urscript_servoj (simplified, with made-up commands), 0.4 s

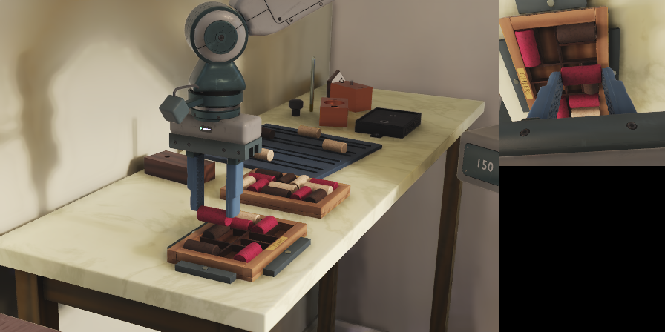R joints -8 57 -31 69 29 62 -52, 698 -86 886, 0 0 -100, 46 -89 0, 43. Torso joints 512. Base. Camera 1238 738 1248, -56 -77 -30, -81 58 2
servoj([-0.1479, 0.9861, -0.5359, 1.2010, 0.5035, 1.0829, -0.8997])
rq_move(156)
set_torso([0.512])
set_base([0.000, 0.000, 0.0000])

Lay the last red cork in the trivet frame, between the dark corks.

servoj([-0.1450, 1.0296, -0.5222, 1.1498, 0.5098, 1.0805, -0.8841])
rq_move(170)
set_base([0.000, 0.000, -0.0001])
